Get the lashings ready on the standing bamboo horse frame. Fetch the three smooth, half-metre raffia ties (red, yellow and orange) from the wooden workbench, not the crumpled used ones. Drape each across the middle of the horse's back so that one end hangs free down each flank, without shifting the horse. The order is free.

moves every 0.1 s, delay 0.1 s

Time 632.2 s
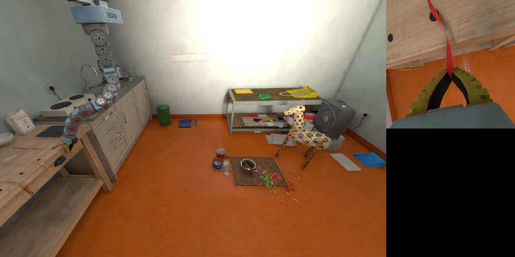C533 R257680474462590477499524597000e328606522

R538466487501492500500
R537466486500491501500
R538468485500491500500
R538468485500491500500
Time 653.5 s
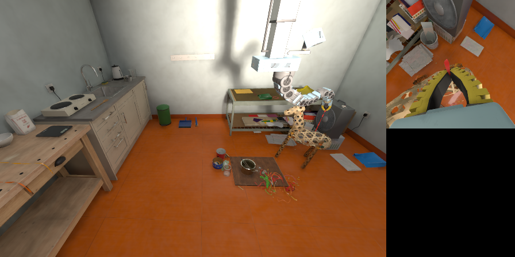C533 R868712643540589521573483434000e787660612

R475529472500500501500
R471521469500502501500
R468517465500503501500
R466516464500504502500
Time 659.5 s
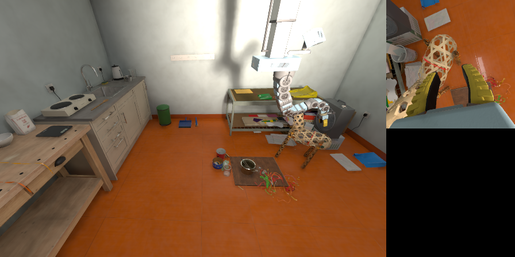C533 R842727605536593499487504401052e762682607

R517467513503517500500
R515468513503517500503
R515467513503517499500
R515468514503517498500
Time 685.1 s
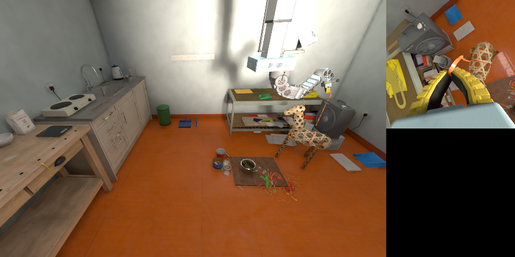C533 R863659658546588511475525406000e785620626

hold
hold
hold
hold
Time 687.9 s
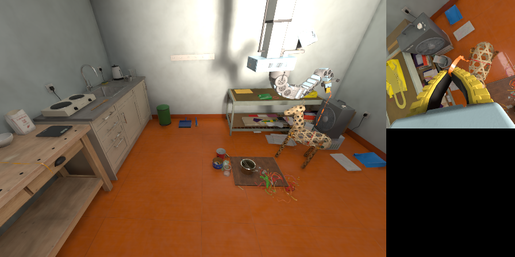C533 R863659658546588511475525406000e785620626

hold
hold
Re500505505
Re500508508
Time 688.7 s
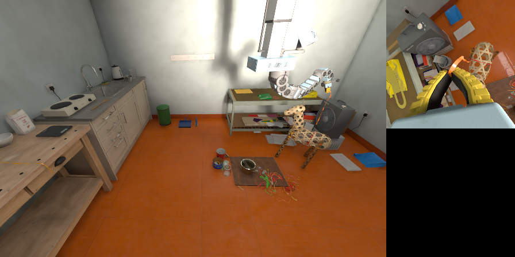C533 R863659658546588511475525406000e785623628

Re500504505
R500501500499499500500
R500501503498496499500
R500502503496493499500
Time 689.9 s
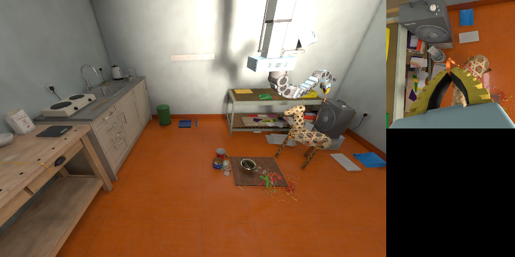C533 R863664663545588513523502403000e785626631

R501515500492484498500
R502518497492483498500
R503521496493483497500
R502531495494484497500
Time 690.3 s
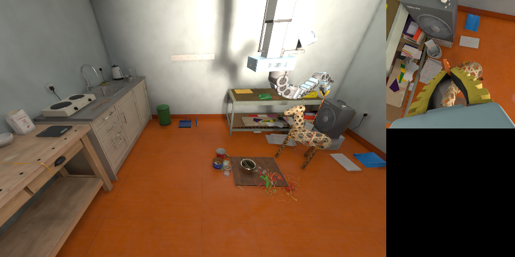C533 R864671663545589513544491411000e785628630

R502542495495484498500
R501549493496485498500e498527485
R500552492497486498500
R496551489499488499500
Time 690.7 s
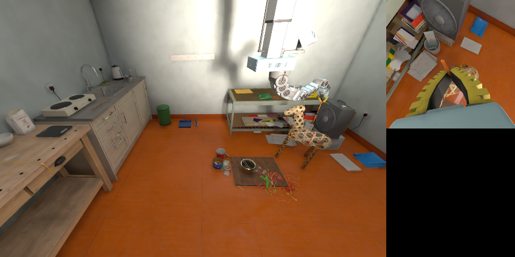C533 R865693660543589517565482426000e785640624

R491551486499490500500
R486548481499493500500
R482545478500496500500
R478536475500498500500
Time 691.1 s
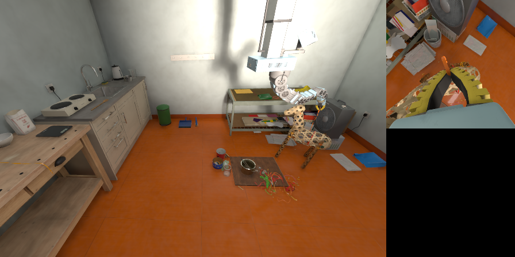C533 R859714652541589520573481434000e779657618

R476523472500500500500
R475515471500502501500
R472514468500503501500
R470513465500504501500e469531494
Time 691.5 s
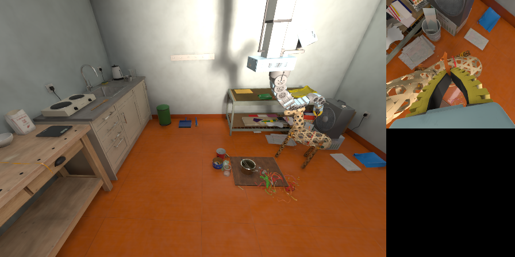C533 R847722639540589520573482433000e765672616

R468518464500504502500e469530490
R471522465e471526489
R472528465499502501500
R472532467499501501500
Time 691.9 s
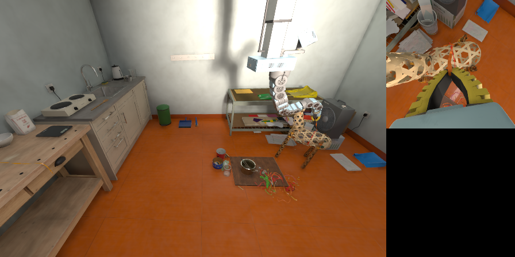C533 R834730625540590519571484431000e754682613

R473534468
R475534468499501501500
R477537472
R480542475500500501500
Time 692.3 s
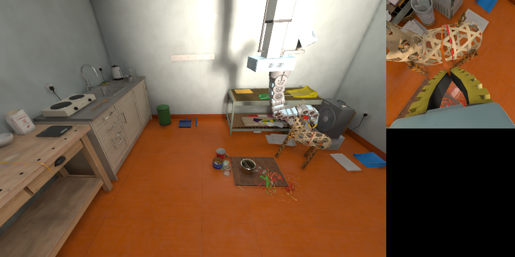C533 R821748610539590518570484430000e739696604

R482546479
R486546482
R488546486
R491545489
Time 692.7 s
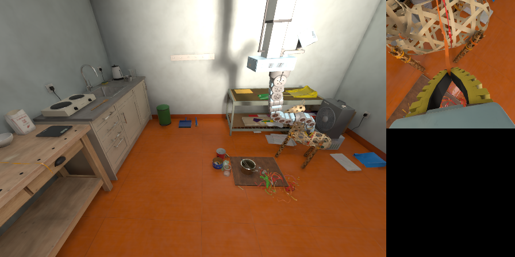C533 R814769602538591519571485431000e733705597

R495541495
R500536500
R504533504
R506530506
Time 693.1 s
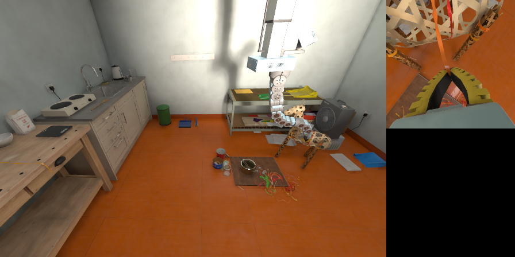C533 R814786601538591519571485431000e735710593

R505525506
R503518505
R502509503
hold
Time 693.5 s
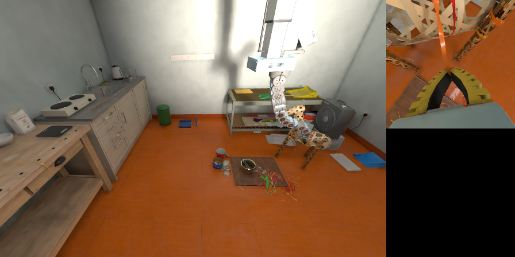C533 R816795603538591518570485431000e740710591

hold
hold
hold
hold
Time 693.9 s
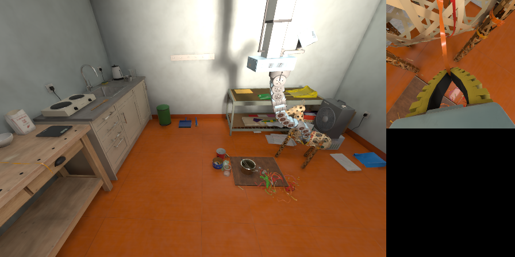C533 R815795603538591518570484431000e739710591

hold
hold
hold
hold
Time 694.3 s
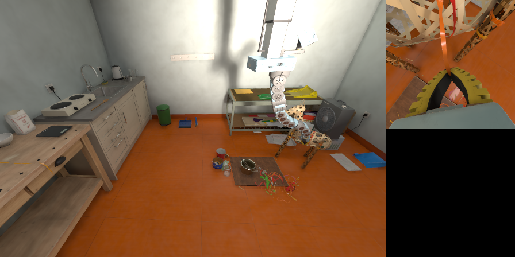C533 R815795603538591518570484431000e740710591

hold
R500500500500500500540
R500500500500500500540
R500500500500500500540
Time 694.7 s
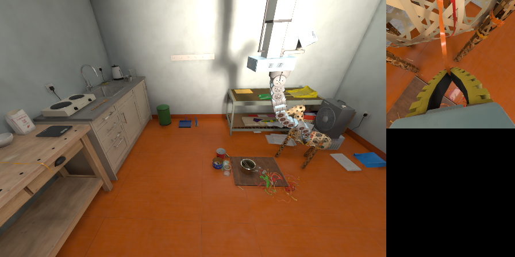C533 R815795603538591518570484431010e740710591

R500500500500500500532
hold
hold
R499499499
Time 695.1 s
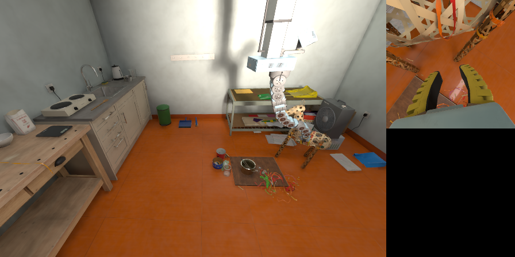C533 R815795603538591518570484431043e740710591

R497493497
R495485495
R492473490e485495511
R492464486500502500500e483491513
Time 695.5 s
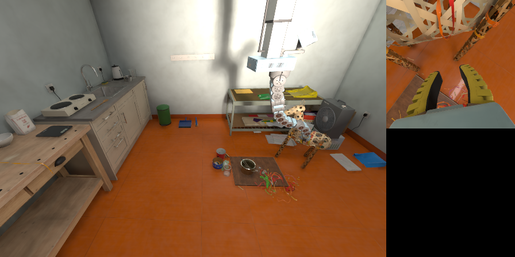C533 R813788601538590518570484431043e734710594

R495458483501506501500
R502454482501510502500
R510457484502514502500
R516461487502517502503
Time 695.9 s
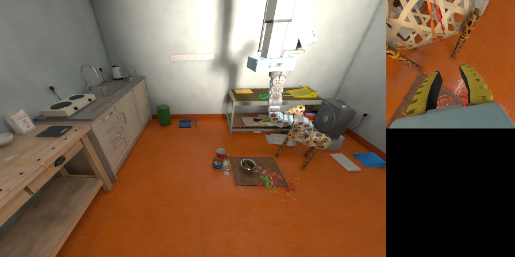C533 R812769594540591515560487421043e731704597

R519463488502518503500
R520464487503518503500
R518465488503518502500
R517465487503519502503
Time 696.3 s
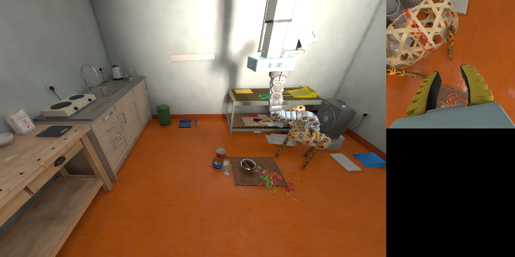C533 R819755589540591509540492409047e737698599

R517465487503519502500
R519463486503518501500
R518464486503518500500
R516466486503518501500
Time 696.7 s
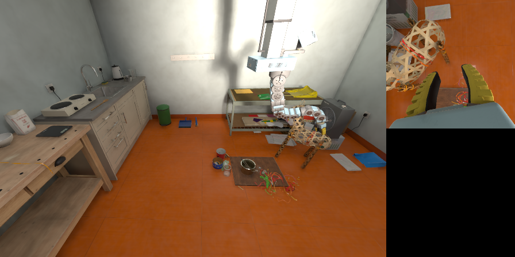C533 R826739583540592502513497401051e746689600

R516465486502518501500e522475502
R517464486502518500504
R516466487503518500500
R516466484503518500500
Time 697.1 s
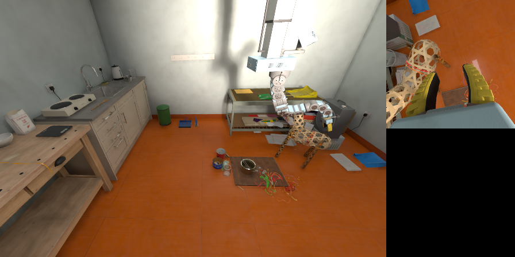C533 R834722576539592494481502402056e757677599

R516465484503518499500
R515465485503518499503
R515465485503518499500
R515466484502518498500
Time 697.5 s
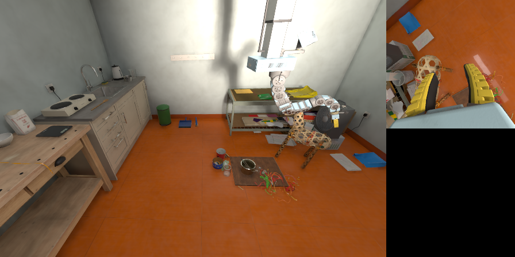C533 R841706569538592487455506411059e766667596

R515465483502518498500
R514467484503517498503
R514466483503518498500
R514465482503518498500
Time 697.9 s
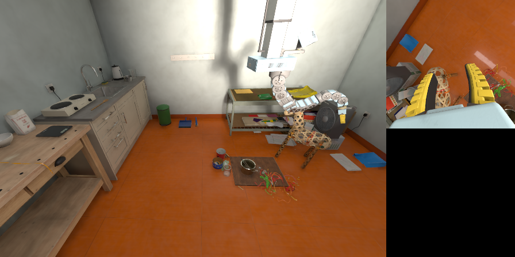C533 R847691561536591480432511427063e774656591

R514465482502517497500
R514466482502517497500
R512469484502516497500
R511471485502514497503
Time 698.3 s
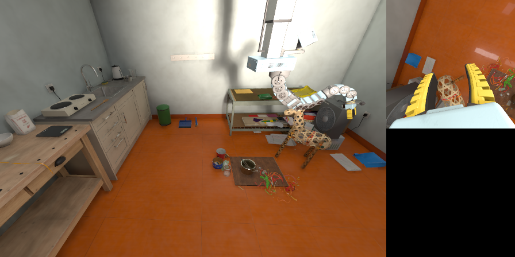C533 R852678554535590474418516445063e780646586

R507480490502510498500
R504487493501507498500
R501495497
hold
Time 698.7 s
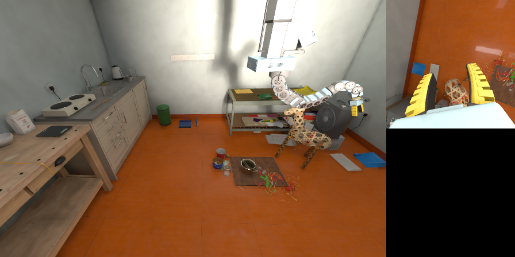C533 R855670550533590471411520458067e785638582

hold
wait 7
B499501498
B497501494
R500500500 B494500490
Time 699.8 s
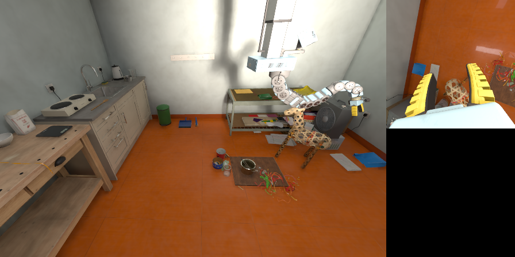C533 R855670550534590471411520458067e784638581

B492501486
B490501482
B487501478
B485502475
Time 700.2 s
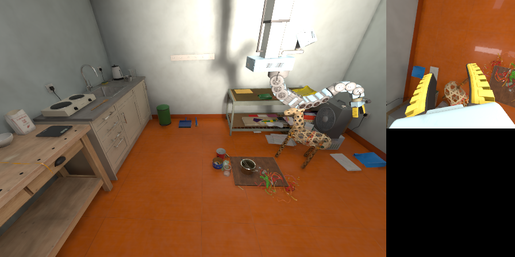C533 R849670540532590470409520462067e779638574

B483501471
B480500467
B476501464
B473500461
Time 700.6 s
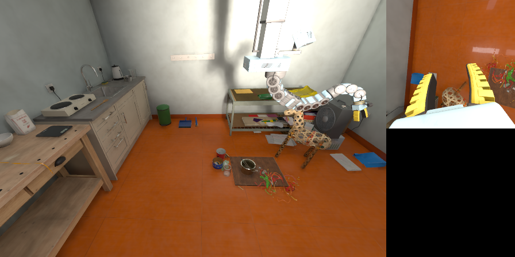C533 R836670521529590467406520471067e769638561

B470498457
B467498454
B464497451
B460494448
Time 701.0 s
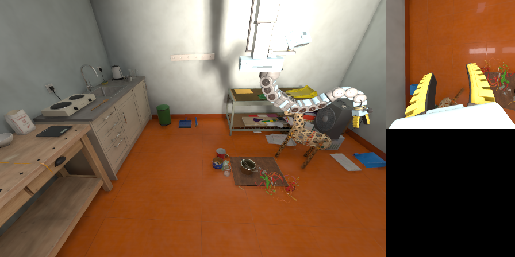C533 R815670499525590463404520482067e755638548

B457492446
B454490443
B451487441
B448484439
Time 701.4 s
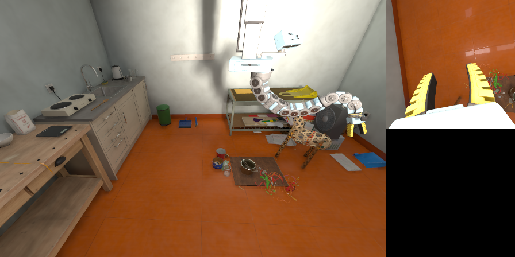C533 R773670467518590460402520501067e719638523

B446480437
B444476435
B443472433
B442468432
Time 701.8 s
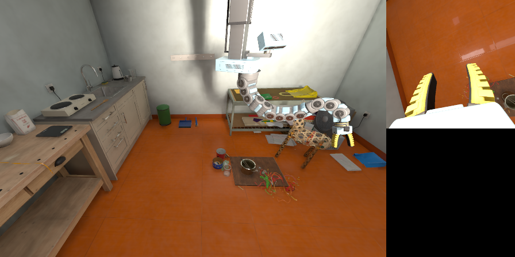C533 R728670441510590457404520518067e689638508

B441464430
B442460429
B443456429
B445452429
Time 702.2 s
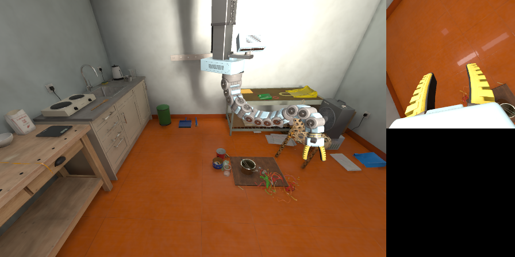C533 R653670413500590456411520541067e625638485

B447448428
B450445427
B453443428
B457441428
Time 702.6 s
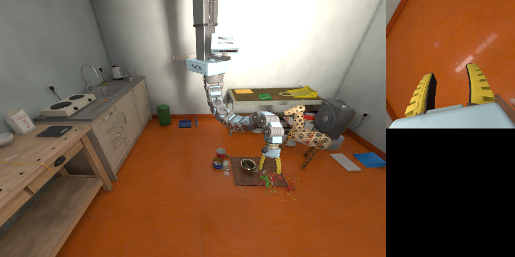C533 R587670397491590457420520557067e581638474

B461439429
B465438429
B469438430
B473439431
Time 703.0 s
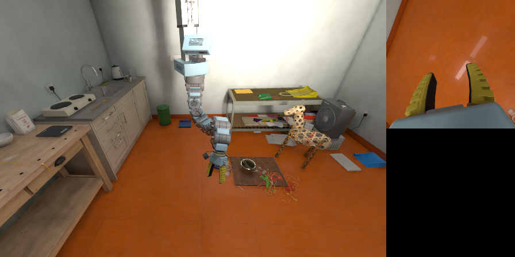C533 R501670389481590460437520575067e506638464

B478440433
B482441434
B486444437
B490447438
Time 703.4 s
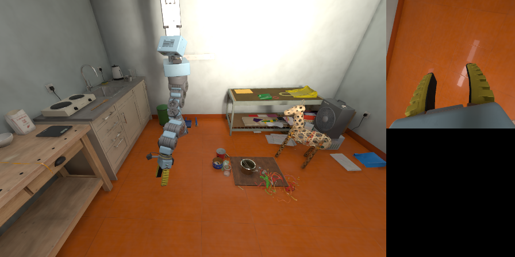C533 R438670391474590464452520585067e464638463

B492450440
B495452443
B498455446
B499459448
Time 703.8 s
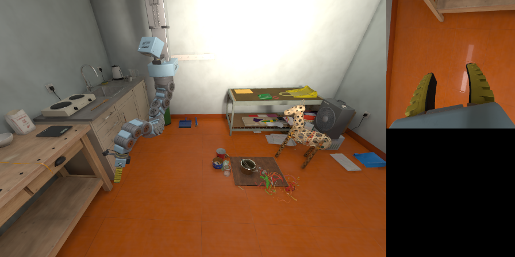C533 R370670401467590470470520593067e406638467

B501463450
B503467453
B503470456
B504473460
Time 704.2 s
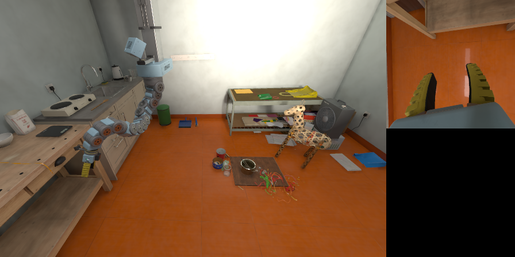C533 R330670412463590475483520597067e379638471

B505476463
B504479467
B504482470
B504485474
